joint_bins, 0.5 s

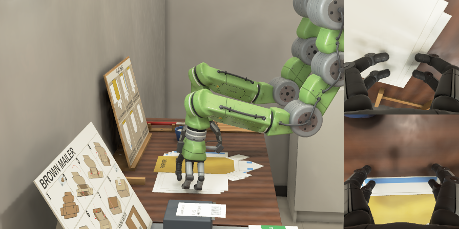R joints -16 2 18 89 54 -140 -111, 463 -90 23, 0 0 -100, -100 -1 0, 120, tips 18 -68 147, 18 68 147, -18 67 146, -18 -68 146. L joints 14 -5 23 89 141 122 54, 481 282 9, 15 -2 -99, -32 95 -7, 45, tips 18 31 131, 18 -30 131, -18 -30 131, -18 30 130. Torso joints 738. Base. Camera 359 1881 617, 10 -97 -24, -99 -10 0

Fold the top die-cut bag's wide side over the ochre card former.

130 127 130 129 130 125 128 243 128 128 128 128 128 128 128 128 128 128 128 128 122 127 125 128 130 122 137 89 128 128 128 128 128 128 128 128 128 128 128 128 128 128 128 128
